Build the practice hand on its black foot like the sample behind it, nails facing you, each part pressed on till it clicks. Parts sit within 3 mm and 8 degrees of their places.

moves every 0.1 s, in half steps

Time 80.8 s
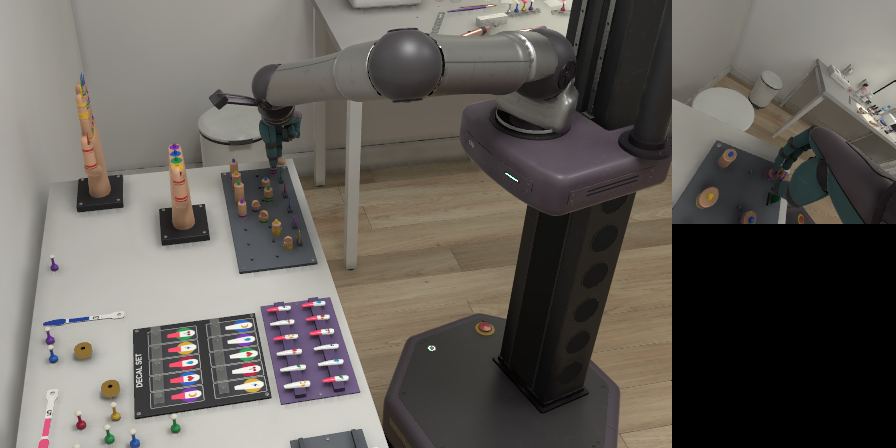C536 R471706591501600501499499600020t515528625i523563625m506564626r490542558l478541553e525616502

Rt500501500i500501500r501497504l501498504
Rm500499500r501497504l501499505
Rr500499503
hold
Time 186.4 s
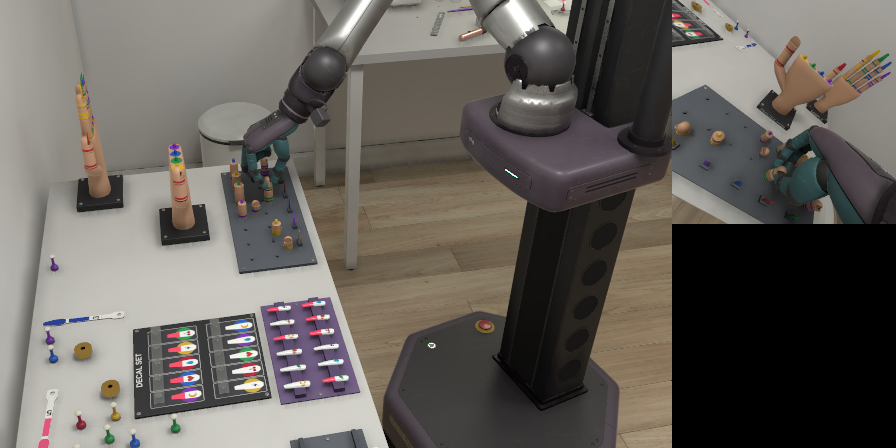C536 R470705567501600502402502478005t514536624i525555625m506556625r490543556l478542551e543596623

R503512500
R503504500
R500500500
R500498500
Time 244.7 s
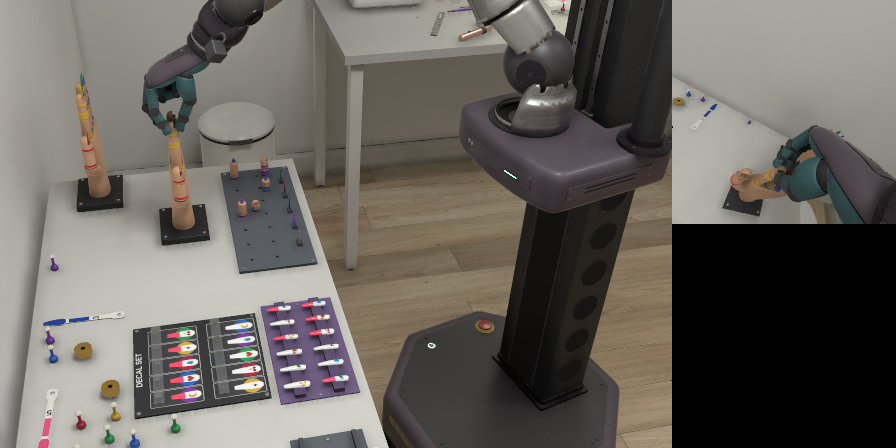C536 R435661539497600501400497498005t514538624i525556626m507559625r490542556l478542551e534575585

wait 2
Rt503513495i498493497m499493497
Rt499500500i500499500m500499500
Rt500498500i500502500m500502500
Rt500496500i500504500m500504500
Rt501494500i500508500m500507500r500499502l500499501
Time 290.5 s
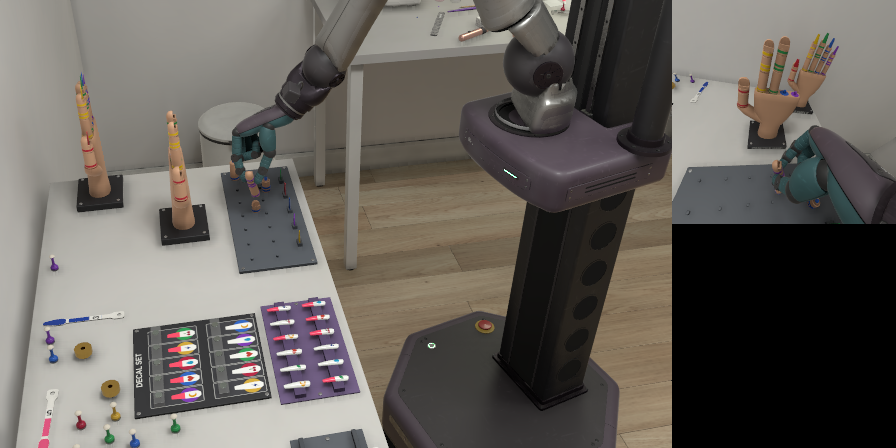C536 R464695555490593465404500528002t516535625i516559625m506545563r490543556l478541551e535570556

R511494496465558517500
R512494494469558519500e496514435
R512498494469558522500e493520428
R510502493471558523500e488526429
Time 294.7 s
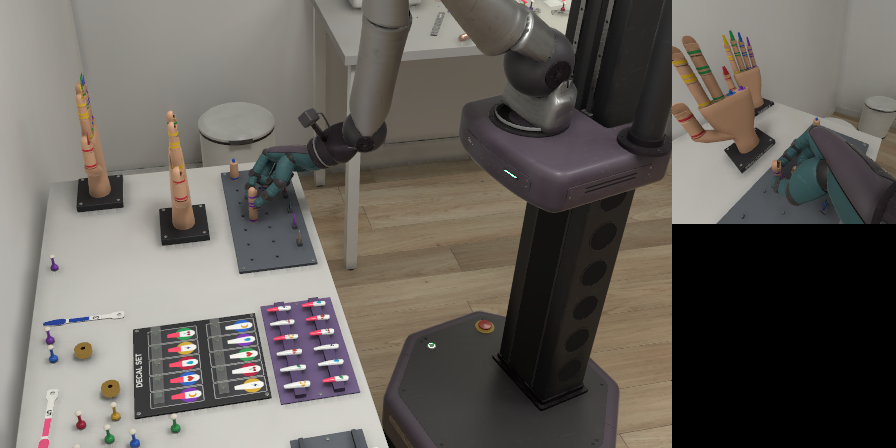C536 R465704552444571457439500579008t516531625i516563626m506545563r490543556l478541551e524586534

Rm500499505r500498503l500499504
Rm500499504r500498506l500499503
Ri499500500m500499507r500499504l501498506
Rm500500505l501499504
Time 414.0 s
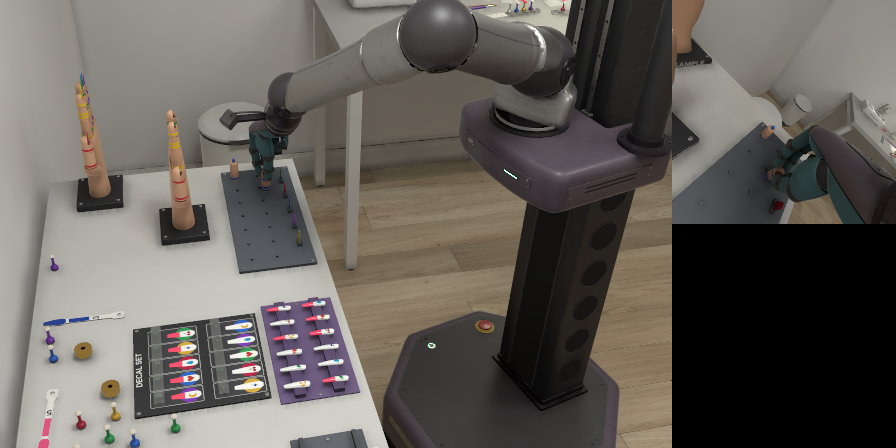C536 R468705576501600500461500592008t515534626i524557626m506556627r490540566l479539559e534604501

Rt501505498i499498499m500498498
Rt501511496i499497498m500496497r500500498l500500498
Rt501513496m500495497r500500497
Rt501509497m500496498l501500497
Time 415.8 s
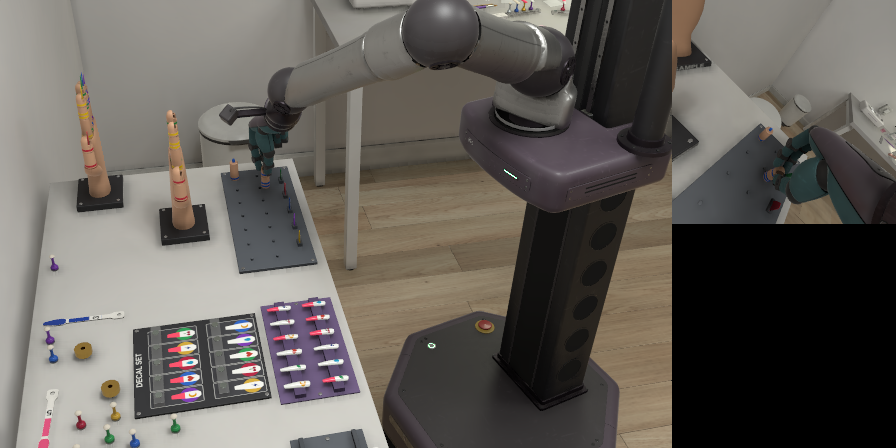C536 R468702576501600500461500592006t515535624i524557625m506556625r490542556l478542551e535603501

R481462513500496500500
R461456526500492500500
R444456536500488500500
R435460541501484498500e462488544
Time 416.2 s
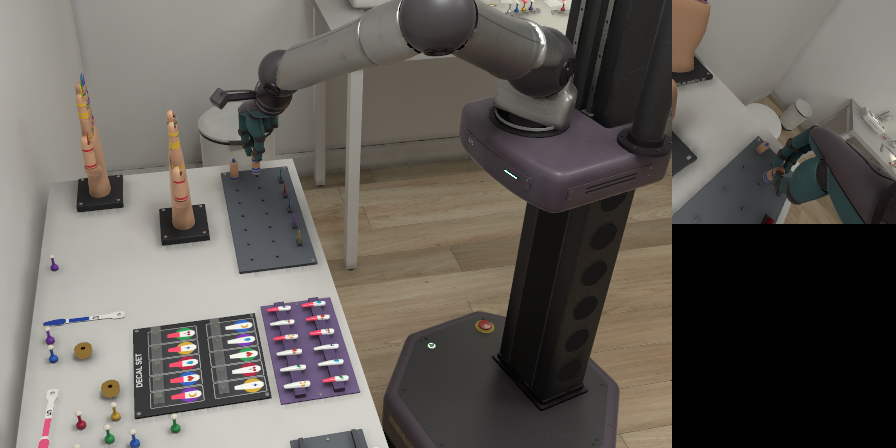C536 R462696580501600500457500590006t515535624i524557625m506556625r490543555l478542551e533599505

R438468541501484498500
R451482533500488500500
R466496522500492500500
R483502513
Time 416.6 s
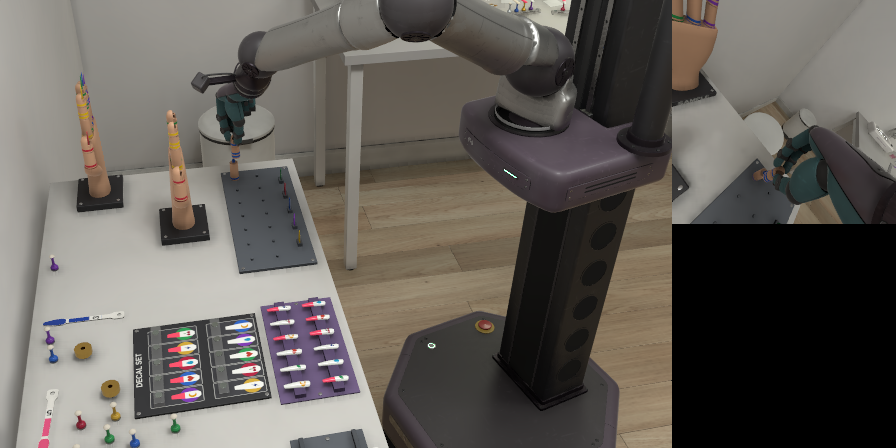C536 R453692585502600501450500587006t515535624i524557625m506556625r490543555l478542551e528598512

R494502505
hold
hold
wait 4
R502500504
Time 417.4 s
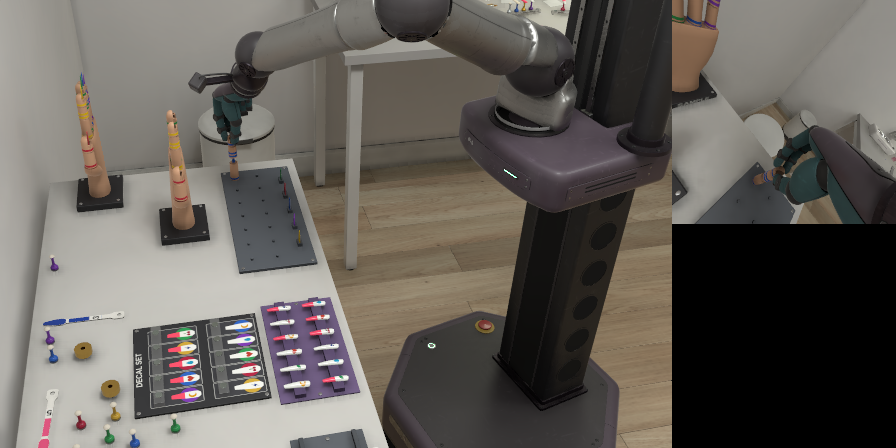C536 R452692586502600501449500586006t515535624i524557625m506556625r490543555l478542551e527599513

R502502507
R501506506
R502510504
R502510501
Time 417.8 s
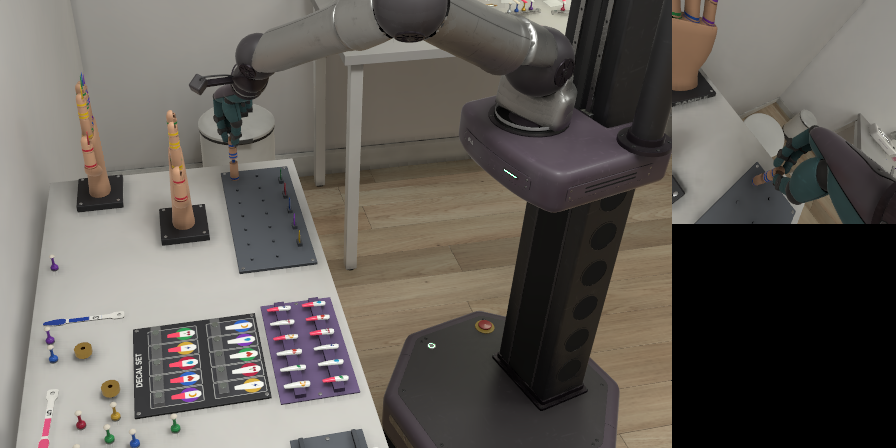C536 R452694587502600501449500586006t515535624i524557625m506556625r490543555l478542551e526599513

R502510501
hold
hold
Rt502510497m499494498
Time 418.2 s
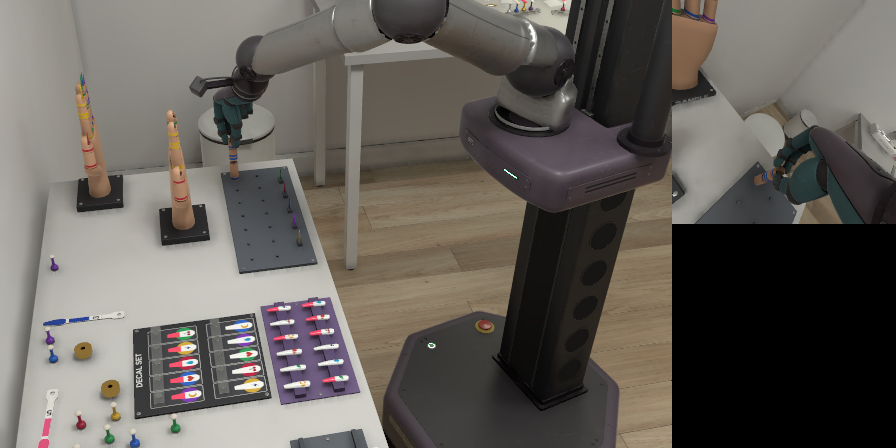C536 R452694587502600501449500586006t515535624i524557625m506556625r490543555l478542551e526599513

Rt502511497i498495499
hold
hold
Ri499494498m500495497
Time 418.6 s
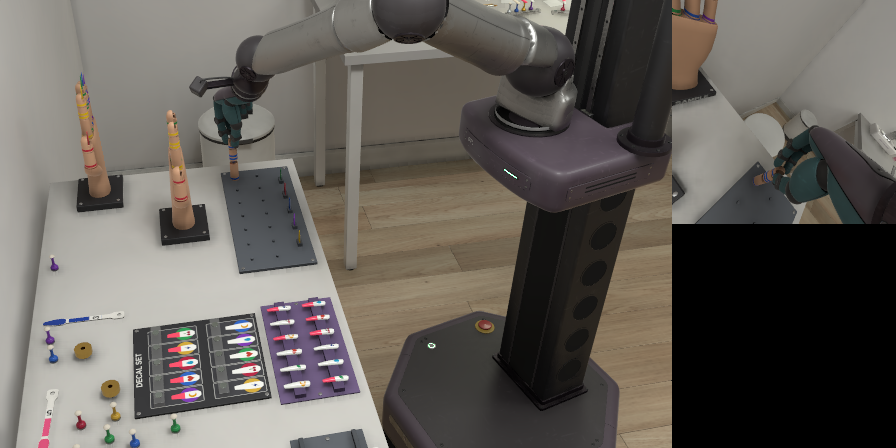C536 R452694587501600501449500586006t515535624i524557626m505556626r490543555l478542551e526599513

hold
R501506498504500501500t502517494i498491497m500492496r500500501
R504512495510500503500t503524490i497488495m500489494
R503518492513500502500
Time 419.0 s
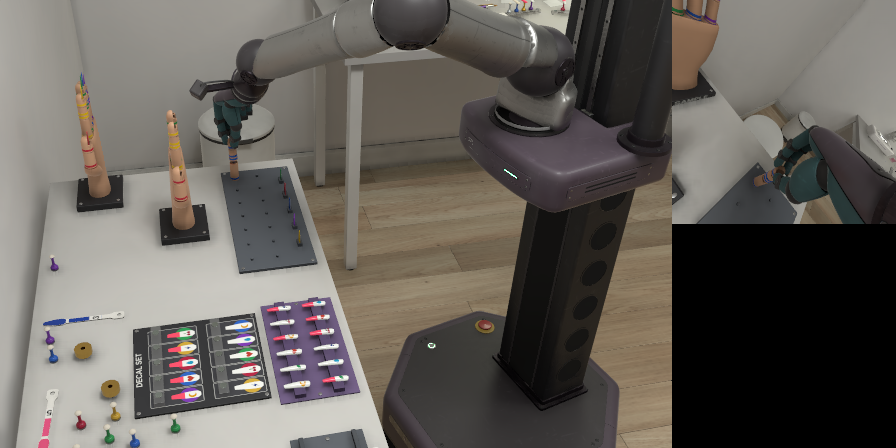C536 R452695586500600505449496586005t515536624i523557625m506556625r490543556l478542551e526601511

R505522494t502524490i498487494m499488494
R504524495r500500499
R504522498
R503518500
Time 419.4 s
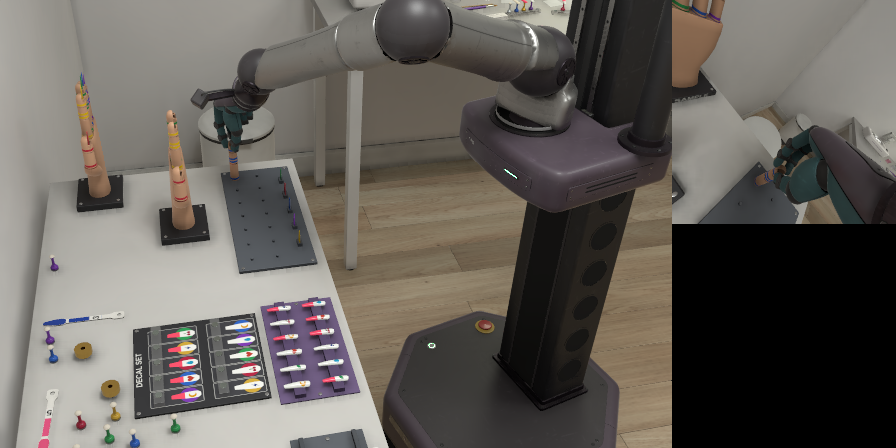C536 R452696586500600507449493586003t515537623i525556625m505555624r490543556l478542551e527605508

hold
hold
hold
R503510502
R502504504
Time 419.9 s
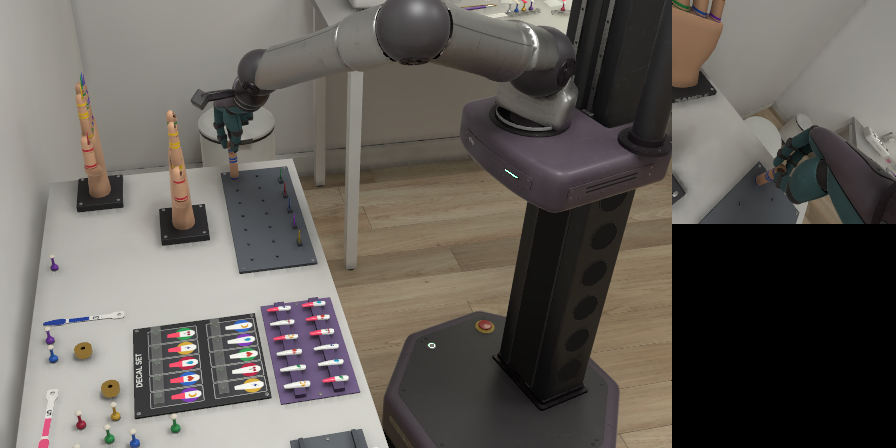C536 R452696586500600507449493586002t515538623i525557625m504554624r490543556l478542551e527605508

R502502504
R502500504
hold
hold
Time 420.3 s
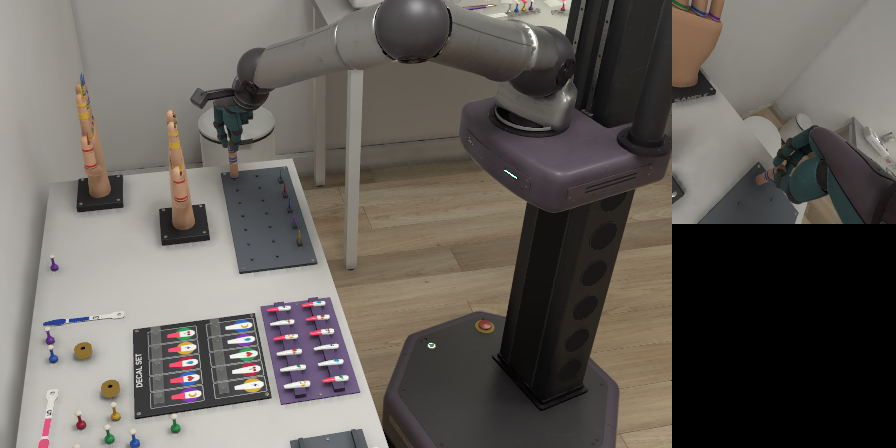C536 R452696586500600507449494586003t515538623i525557625m504554624r490543556l478542551e527604508

R502500501
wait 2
Rt501512496i498494498m501495497
Rt500499500i500499500m500499500
Rt500498500i500502500m500502500
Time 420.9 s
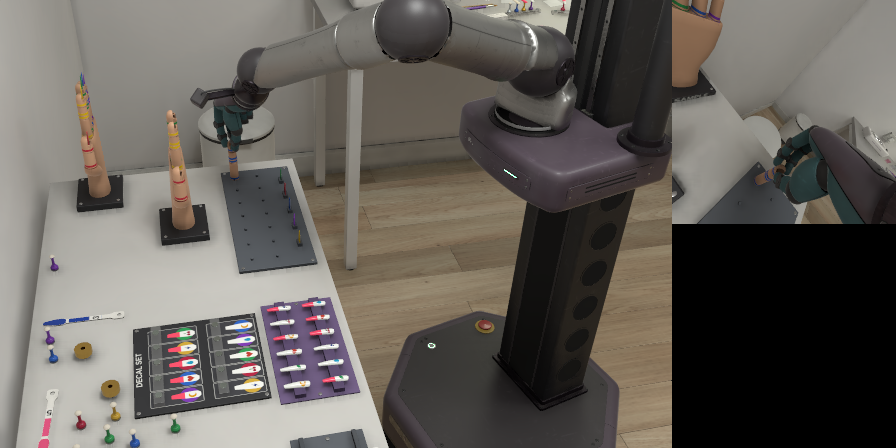C536 R452696586500600507449494586005t515536624i525558625m505555625r490543556l478542551e527604508

Rt500496500i500504500m499504500
Rt500496500i500505500m499505500
Rt500497500
Ri500501500m500504500r500499502l500499501
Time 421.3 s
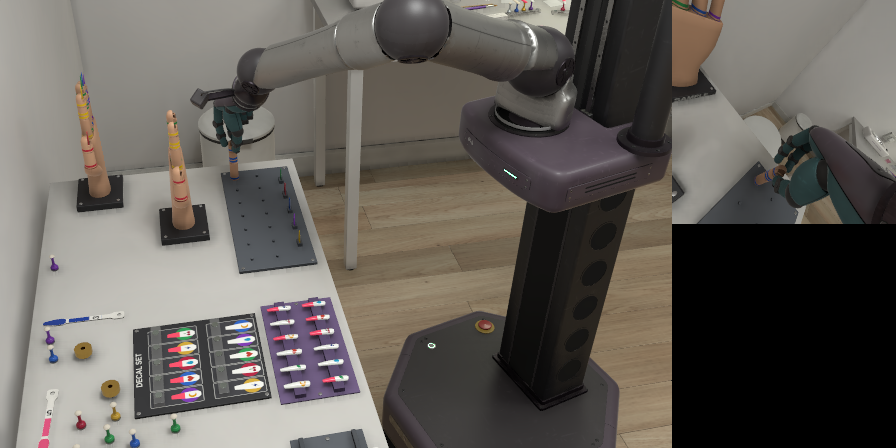C536 R452696586500600507449494586014t515533623i525563625m504560625r490543556l478542551e527604508

Rt500498500i499500500m502503500r500497503l501497503
Rt500498501i499500500m502503500r500499505l500499504
Rr500499503l500499503
Rm501501500r500501505l500501504
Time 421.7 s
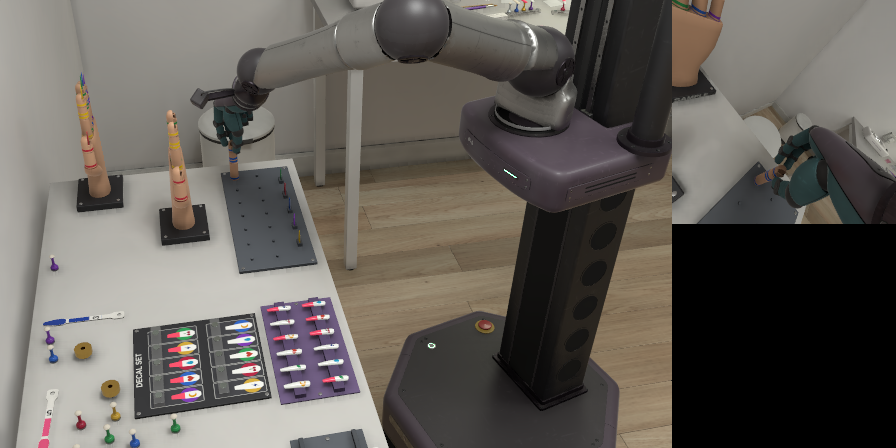C536 R452696586500600507449494586018t515530624i524563625m506563625r490541561l478540555e527604508

Rr500499505l501499505
Rr500499505
hold
hold
R502498504496496499500
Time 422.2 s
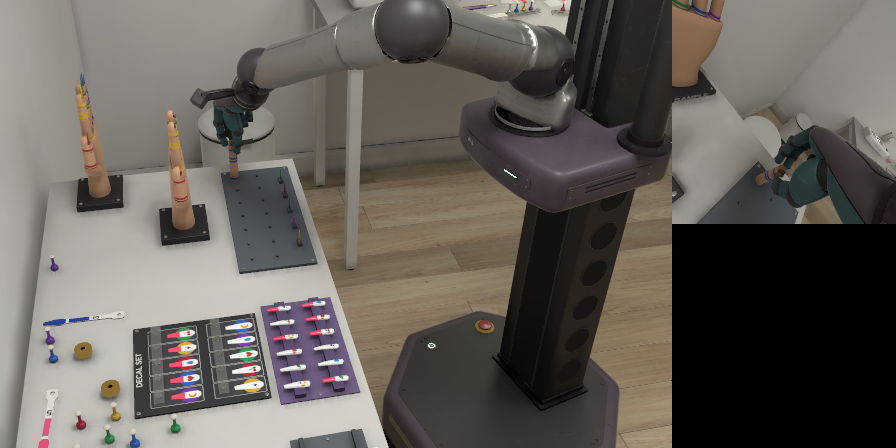C536 R452696586500600507449494586018t515530624i524563625m506563625r490540566l479539559e527604508

R501498506493492500500
R501496508490490500500
R502496507487490501500
R501496506492492501500
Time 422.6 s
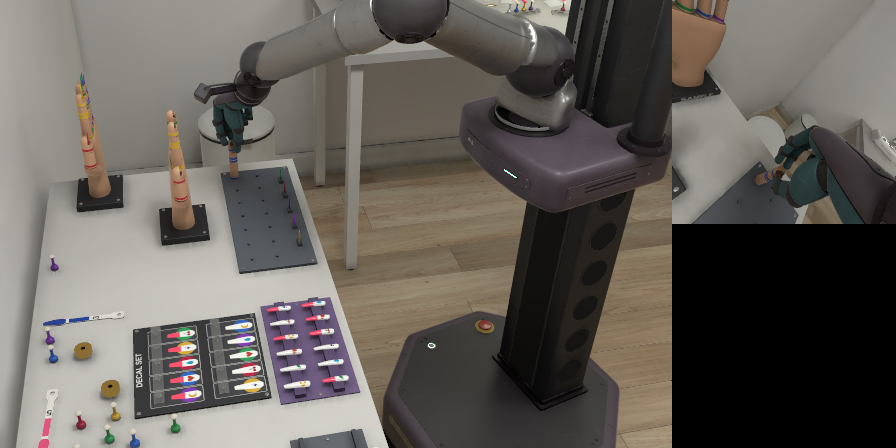C536 R452696586500600502445498584018t515530624i524563625m506563625r490540566l479539559e526598514

hold
R502498501
hold
R502498501
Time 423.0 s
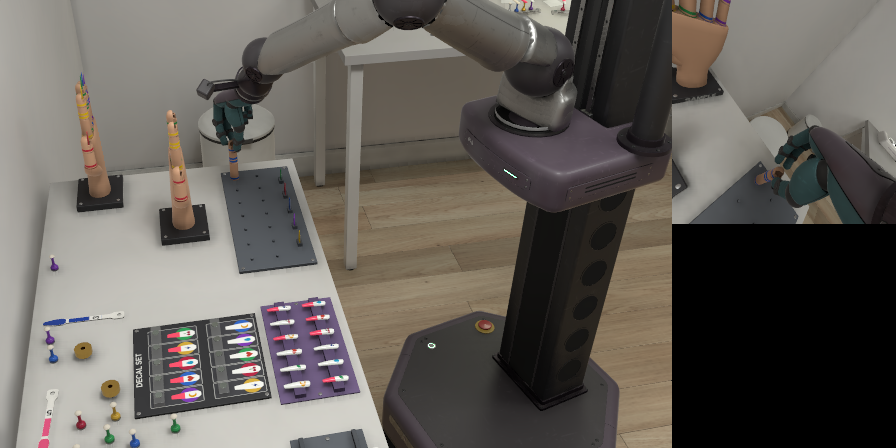C536 R452696587500600500443500582018t515530624i524563625m506563625r490540566l479539559e526596517

hold
Rt500505500i499495500m500496500
hold
Rt500505500i500495500m500496500
Ri500497500m500496500
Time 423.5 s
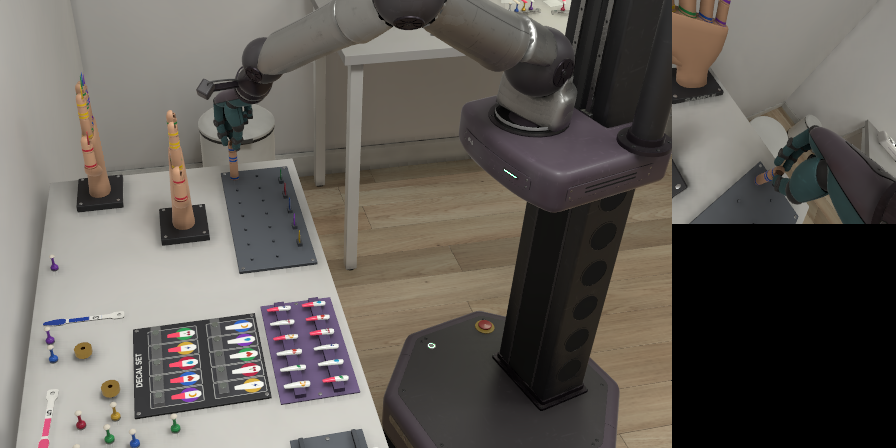C536 R452696587500600500443500582010t515534625i524559626m506560625r490540566l479539559e526596517

Rt501500500i500500499m500496501
Rm500496500
Rt500503500i500498500m500500499
Rt500508498i499496500m500499499r500500499
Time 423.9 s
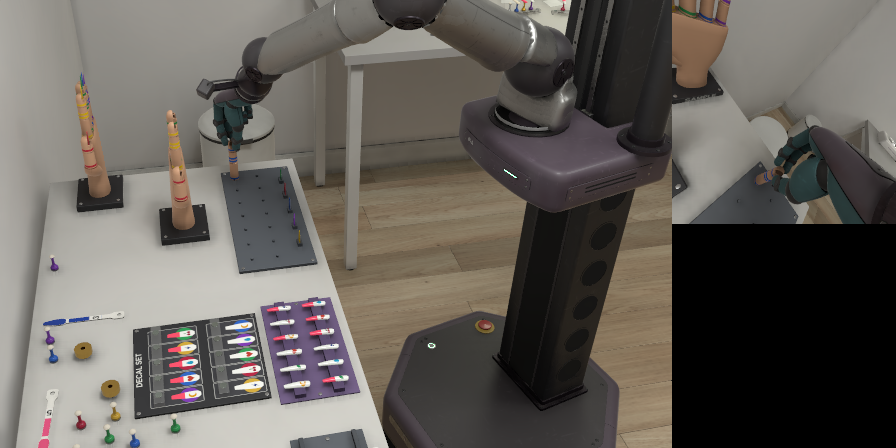C536 R452696587500600500443500582010t515533625i524559625m506556625r490540566l479539559e526596517

Rt500511497i499494499m500498499r500500497l501500497
Rm500496498
Rt501509497i499494498m500495498r500500497
Rr500500497l501500497
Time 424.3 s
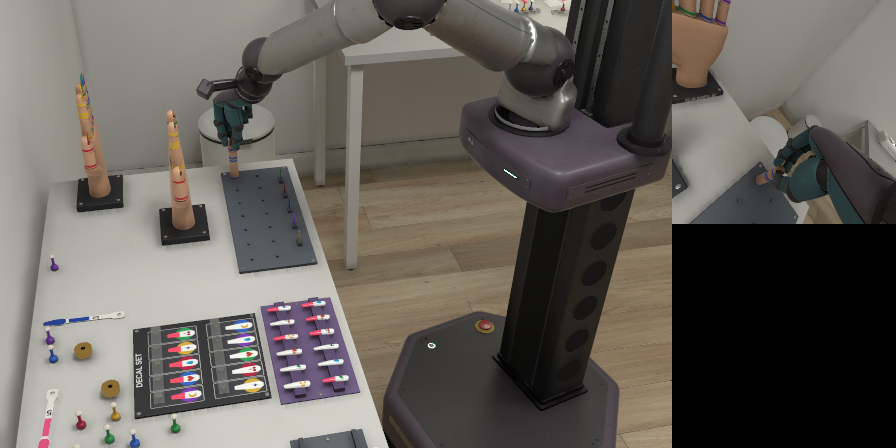C536 R452696587500600500443500582007t514536624i524558626m506557625r490540563l479539557e526596517

hold
Rr500500497
Ri499494498r500501497l500500498
Rt502510497
Rr500501498l500501498
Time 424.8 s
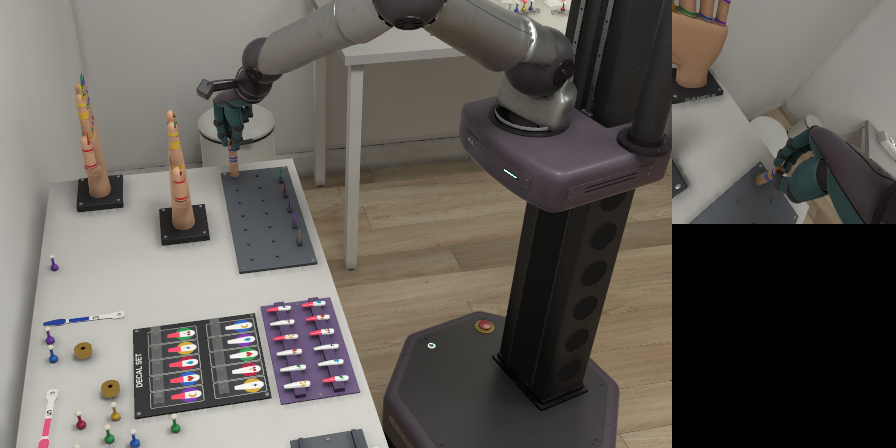C536 R452696587500600500443500582007t514536624i524558626m507557625r490540559l479539553e526596517

R502498501r500501498
R502496501i498494498
R502492501t501511497l500501499
R502486501i498493498r499501499
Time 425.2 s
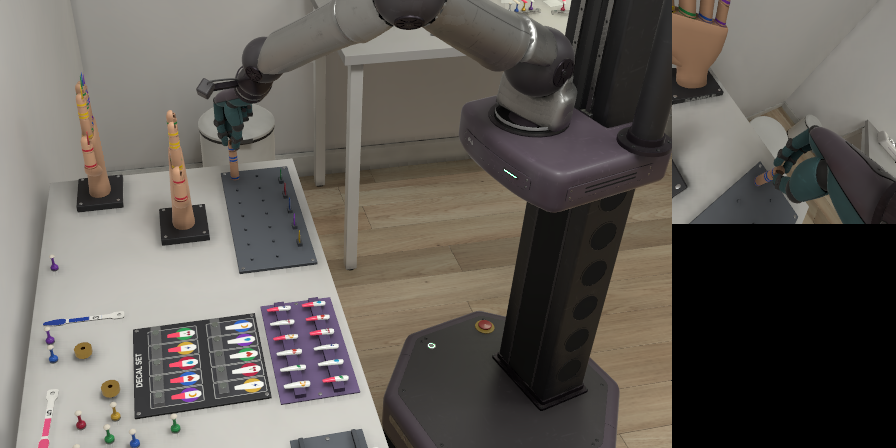C536 R452695587500600500443500582007t515536624i524558626m507557625r490541557l479540552e526595517

R502482501l500501499
R502476501m499495498r499501499l500501499
R502466501r500501499
R501454498t502512496
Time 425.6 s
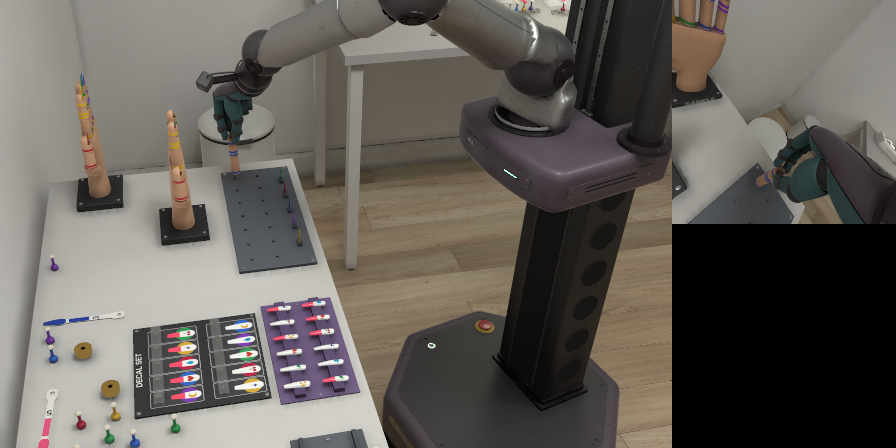C536 R452691587500600500443500582006t514536625i524558626m506556625r490542556l478542551e527594516

R498436493500498500500
R492420484500496500500
R484408468500492500500
R477402453500488500500
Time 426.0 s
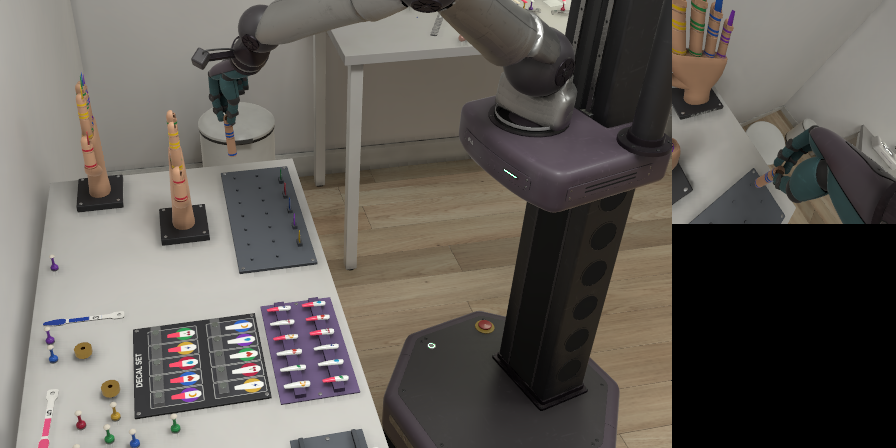C536 R450679584500600500442500581006t514536624i524558626m506556625r490543556l478542551e533588516

R470400440500482500500
R466402435500480500500
R465408432500472500500
R466414435500464500500
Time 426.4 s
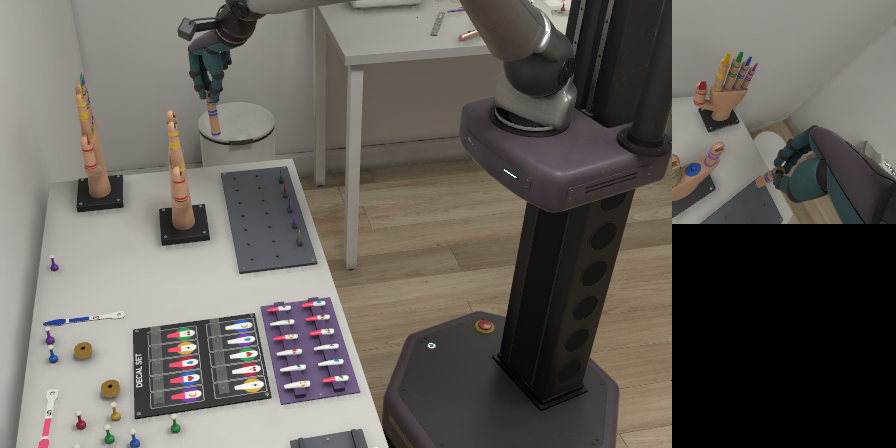C536 R445662573500600501432499574006t514536624i524558626m506556625r490543556l478542551e540583515

R468422439500454500500
R470430446500444500500e528448550
R474436451499438502500e524446565
R476438455499434502500t502511497i499492497e520448574
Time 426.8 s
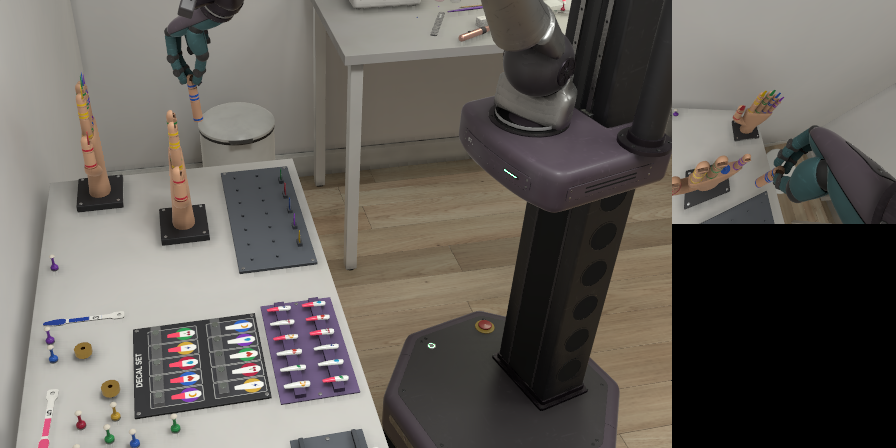C536 R439650563500600501413499549006t514536624i524558626m506556625r490543556l478542551e545574523

R478440456499432502500
R478440456499432502500
R478452456500430503500
R478470456502432501500
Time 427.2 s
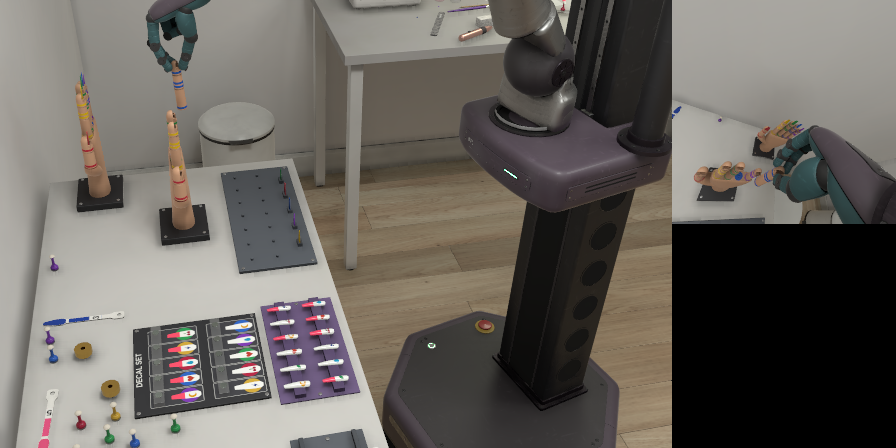C536 R435640555499600501401499510006t514536625i524557626m506556625r490543556l478542551e547567536

R483516465502446501500
R489560477500464500500
R497584490499482502500
R500582497
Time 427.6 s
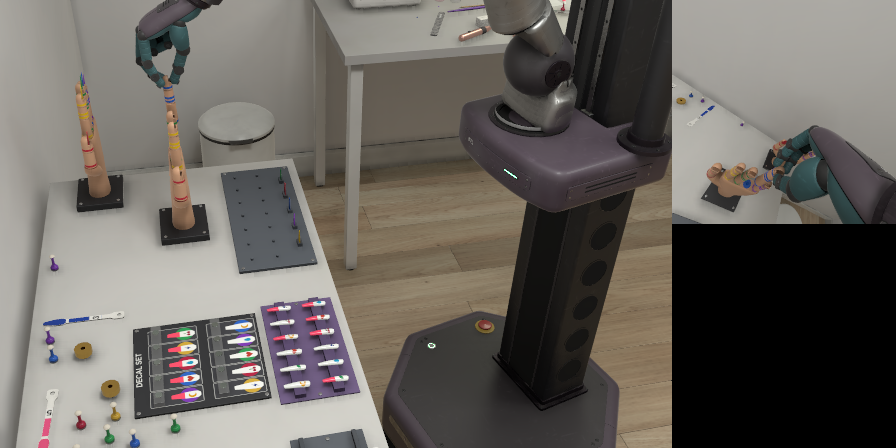C536 R432647550499600501401499484006t514536625i524557626m506556625r490543556l478542551e542567543

R502564501
R503546502
R503526502
hold
